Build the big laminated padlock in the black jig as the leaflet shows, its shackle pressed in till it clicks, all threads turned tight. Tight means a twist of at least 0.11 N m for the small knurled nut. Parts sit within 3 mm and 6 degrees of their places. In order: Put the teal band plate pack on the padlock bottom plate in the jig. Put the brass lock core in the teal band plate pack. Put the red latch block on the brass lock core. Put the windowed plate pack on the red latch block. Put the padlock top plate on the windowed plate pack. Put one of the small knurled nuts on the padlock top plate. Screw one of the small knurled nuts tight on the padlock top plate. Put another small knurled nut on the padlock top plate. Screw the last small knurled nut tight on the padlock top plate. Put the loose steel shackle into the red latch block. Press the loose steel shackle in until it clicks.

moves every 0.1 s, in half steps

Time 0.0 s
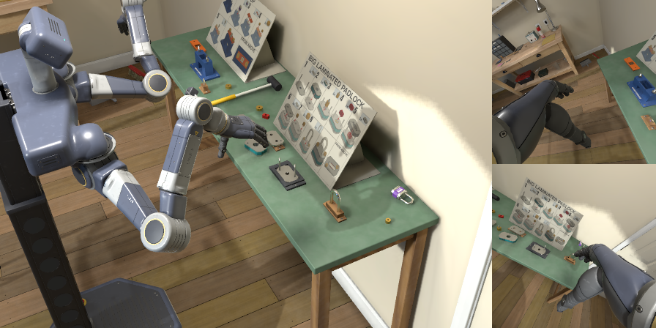C540 R482758575501599517590492542096t515488623i521606624m504606625r487607622l472604602e438762500 L389764751517598513560500420096t515512623i521394624m504394625r487393622l472396602e411768670

R498498500 L498500500
R498494500 L498494500
R496480501e502482502 L498482500e500482500
R496464501e500466500 L496466499e500466500
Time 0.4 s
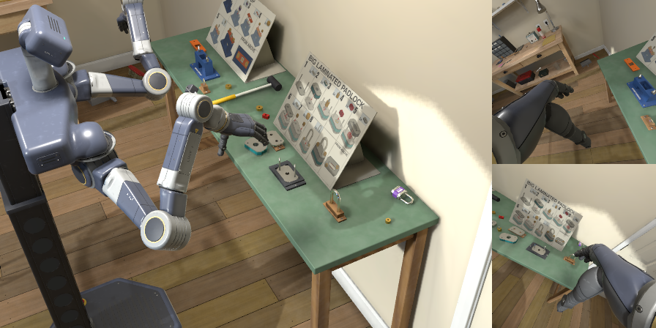C540 R482755575501599517590492542096t515488623i521606624m504606625r487607622l472604602e438760500 L389761751517598513560500420096t515512623i521394624m504394625r487393622l472396602e411766670

R496452499e502454502 L496454499e500456502
R496448499e504452503 L496448499e499452504
R498448500e504452503 L498448502e500452502
R498454500e502456502 L498454502e500454500
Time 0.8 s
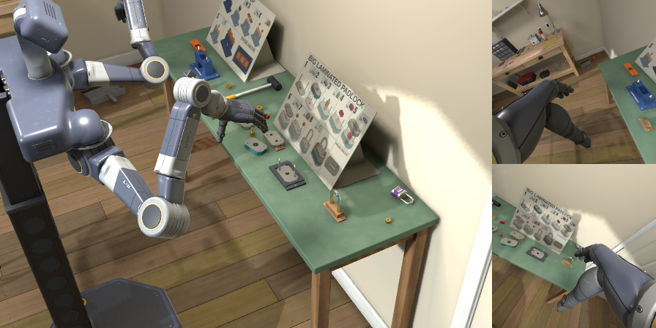C540 R482744575501599517590492542096t515488623i521606624m504606625r487607622l472604602e438749500 L389750751517598513560500420096t515512623i521394624m504394625r487393622l472396602e411756671

R498456502e502456502 L498456502e500456500
R498460502e500460500 L496462499e500460498
R496472499e498470500 L496474499e499472496
hold
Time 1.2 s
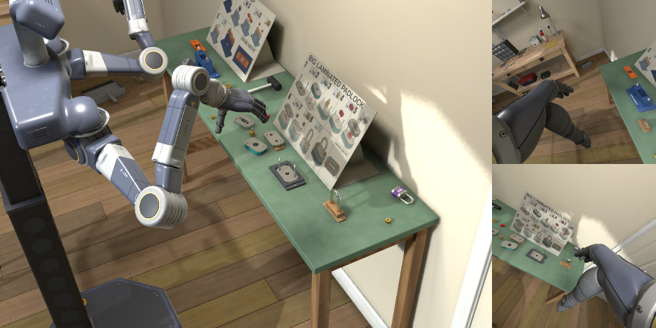C540 R482737575501599517590492542096t515488623i521606624m504606625r487607622l472604602e438741500 L389743751517598513560500420096t515512623i521394624m504394625r487393622l472396602e411747670

hold
hold
hold
hold
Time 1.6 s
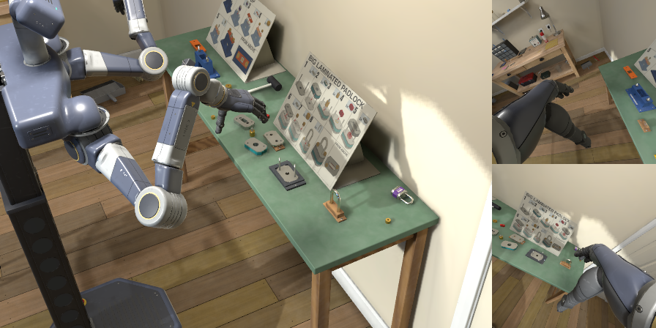C540 R482737575501599517590492542096t515488623i521606624m504606625r487607622l472604602e438741500 L389743751517598513560500420096t515512623i521394624m504394625r487393622l472396602e411747670

B501499500
B505495500
B512489499
R504502499 B521482499
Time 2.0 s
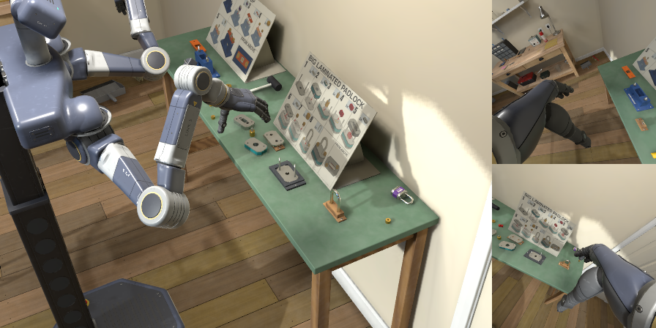C540 R485736574502599517590492542096t515488623i521606624m504606625r487607622l472604602e441741499 L392743750518598513560499420096t515512623i521394624m504394625r487393622l472396602e414747669

B528475499
B535469499
B540465498
B544461498
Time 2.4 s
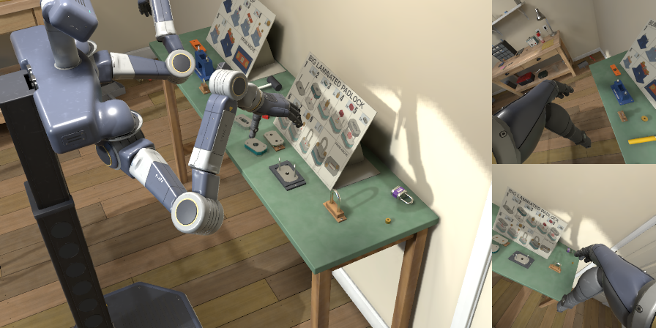C540 R508737567501599517591492541096t515488623i521606624m504606625r487607622l472604602e459741494 L415743744517598513559500419096t515512623i521394624m504394625r487393622l472396602e433747664

B547458498
B549456498
B550456498
B549456498
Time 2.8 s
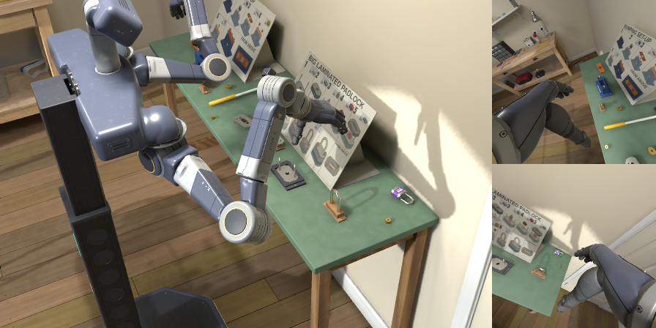C540 R535737558501599517591492541096t515488623i521606624m504606625r487607622l472604602e486741485 L444743736517598513559500419096t515512623i521394624m504394625r487393622l472396602e461747656

B548458497
B545460498
B540464498
B534469499
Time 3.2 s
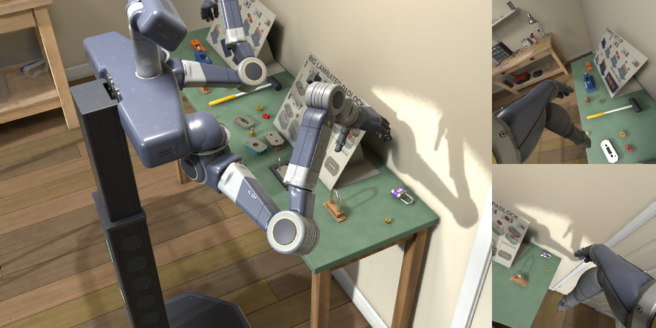C540 R560738550501599517591492540096t515488623i521606624m504606625r487607622l472604602e511741477 L470743729517598513558500419096t515512623i521394624m504394625r487393622l472396602e487747648

B528475499
B521482499
B514488499
hold
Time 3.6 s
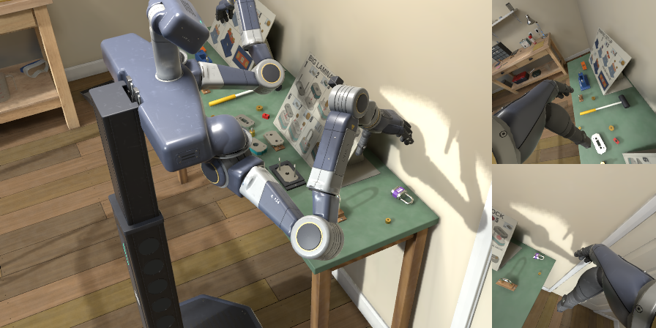C540 R570737547501599517591492540096t515488623i521606624m504606625r487607622l472604602e523741473 L480743726517598513558500419096t515512623i521394624m504394625r487393622l472396602e500747645

hold
hold
hold
hold
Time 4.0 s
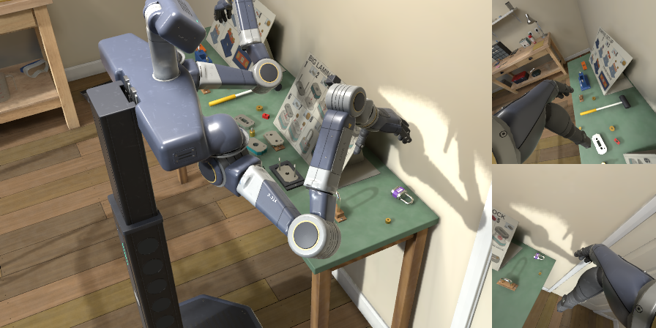C540 R569737547502599517591492540096t515488623i521606624m504606625r487607622l472604602e523741473 L479743726518598512558500419096t515512623i521394624m504394625r487393622l472396602e500747644

hold
hold
hold
hold
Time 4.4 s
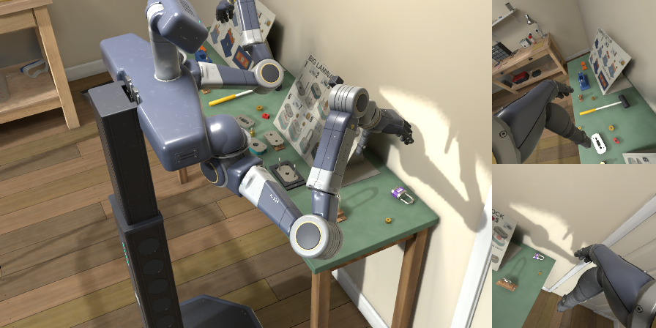C540 R570737547501599517591492540096t515488623i521606624m504606625r487607622l472604602e523741473 L480743726518598513558500419096t515512623i521394624m504394625r487393622l472396602e500747644

hold
Le489520521
Le475542543
Le468546550
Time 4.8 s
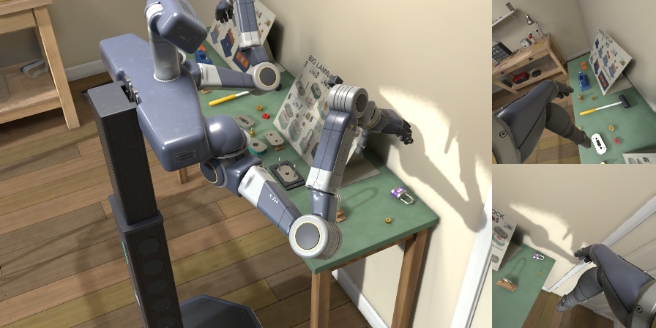C540 R570737547501599517591492540096t515488623i521606624m504606625r487607622l472604602e523741473 L480743726517598513558500419096t515512623i521394624m504394625r487393622l472396602e497752649

Le466540550
Le462538551
Le460532551
Le465524541
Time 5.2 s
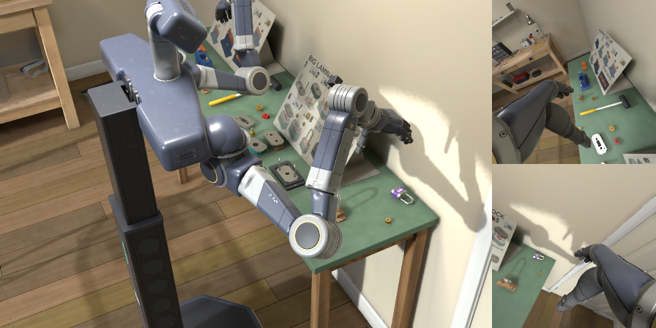C540 R569737547501599517591492540096t515488623i521606624m504606625r487607622l472604602e523741473 L479743726517598513558500419096t515512623i521394624m504394625r487393622l472396602e489760660

L498500500
hold
hold
hold
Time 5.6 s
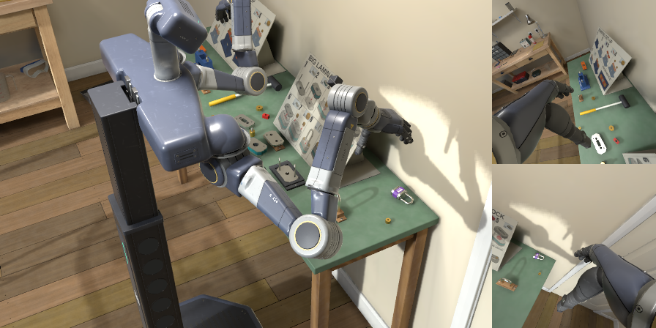C540 R570737547501599517591492540096t515488623i521606624m504606625r487607622l472604602e523741473 L480743726518598512558500419096t515512623i521394624m504394625r487393622l472396602e487761662

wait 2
Li501500500r500507501l500501501
Li502500500m501500500r500533498l502518507
Lm502500500r502561474l505549500
Li502500500r502553453l507562474
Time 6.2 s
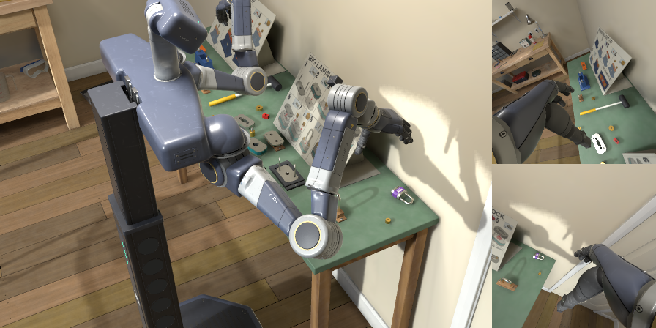C540 R570737547501599517591492540096t515488623i521606624m504606625r487607622l472604602e523741473 L480743726518598512558500419096t515512623i523394624m505394625r486433616l474420609e487761662

Lr504528453l505542452
Lr502506474l503514463
Lr500501492l500498483
Lr500499495l500498494
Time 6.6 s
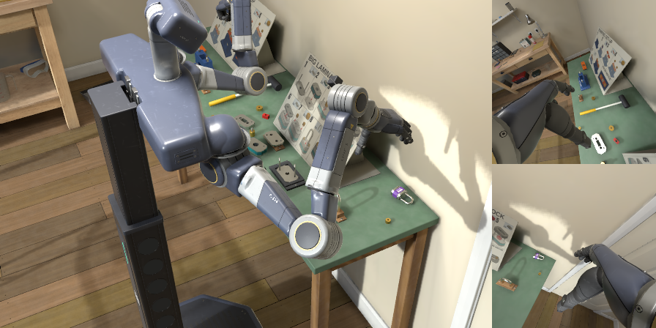C540 R570737547501599517591492540096t515488623i521606624m504606625r487607622l472604602e523741473 L480743726518598512558500419096t515512623i524395624m506394625r490460570l479462563e487761662

R500506498498498498500 L499506496502504500500t500493501i500511501m500508500
R505518493497496493500 L500518484506512499500t500488501i500515501m500512500e504522470
R511536483494494489500 L503536468509524497500t500488501i500513500m500512500r500500499e513538439
R516556474491492482500 L505552452514536498500t500488500i500511500m500512500e514554409
